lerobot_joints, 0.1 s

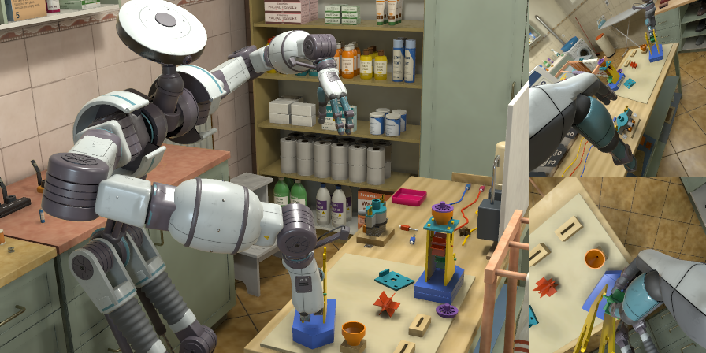R joints 131 68 -122 101 115 -68 98, 641 -326 986, -22 82 -53, 16 -50 -85, 16, tips 21 37 152, 30 74 154, 5 74 154. L joints 96 97 -52 132 110 -66 -8, 469 361 1196, 1 0 -100, -72 70 -1, 119, tips 21 14 152, 30 -130 154, 6 -130 154. Torso joints 472. Camera 1132 -1714 1784, -38 87 -33, 92 38 -4
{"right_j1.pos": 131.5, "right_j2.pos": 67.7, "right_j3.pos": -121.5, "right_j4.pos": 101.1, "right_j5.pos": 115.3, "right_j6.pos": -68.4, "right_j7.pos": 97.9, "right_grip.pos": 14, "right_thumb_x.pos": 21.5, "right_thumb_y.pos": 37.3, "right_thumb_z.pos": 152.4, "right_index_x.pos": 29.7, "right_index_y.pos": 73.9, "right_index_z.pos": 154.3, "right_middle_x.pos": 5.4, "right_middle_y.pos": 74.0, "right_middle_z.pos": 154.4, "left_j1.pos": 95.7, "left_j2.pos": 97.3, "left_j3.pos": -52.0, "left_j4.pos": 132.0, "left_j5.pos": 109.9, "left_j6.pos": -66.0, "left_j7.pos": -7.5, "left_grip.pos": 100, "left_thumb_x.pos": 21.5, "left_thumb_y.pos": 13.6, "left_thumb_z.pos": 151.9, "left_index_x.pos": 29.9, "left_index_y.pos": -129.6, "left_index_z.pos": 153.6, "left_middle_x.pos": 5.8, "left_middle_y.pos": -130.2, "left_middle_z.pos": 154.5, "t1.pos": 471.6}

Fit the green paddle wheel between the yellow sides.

{"right_j1.pos": 129.7, "right_j2.pos": 67.3, "right_j3.pos": -120.8, "right_j4.pos": 102.6, "right_j5.pos": 114.4, "right_j6.pos": -66.5, "right_j7.pos": 100.3, "right_grip.pos": 1, "right_thumb_x.pos": 21.8, "right_thumb_y.pos": 49.3, "right_thumb_z.pos": 149.5, "right_index_x.pos": 29.1, "right_index_y.pos": 65.5, "right_index_z.pos": 151.9, "right_middle_x.pos": 6.1, "right_middle_y.pos": 70.8, "right_middle_z.pos": 152.8, "left_j1.pos": 95.6, "left_j2.pos": 97.3, "left_j3.pos": -52.2, "left_j4.pos": 131.9, "left_j5.pos": 109.8, "left_j6.pos": -65.9, "left_j7.pos": -7.6, "left_grip.pos": 100, "left_thumb_x.pos": 21.5, "left_thumb_y.pos": 13.6, "left_thumb_z.pos": 151.9, "left_index_x.pos": 29.9, "left_index_y.pos": -129.6, "left_index_z.pos": 153.6, "left_middle_x.pos": 5.8, "left_middle_y.pos": -130.2, "left_middle_z.pos": 154.5, "t1.pos": 472.3}
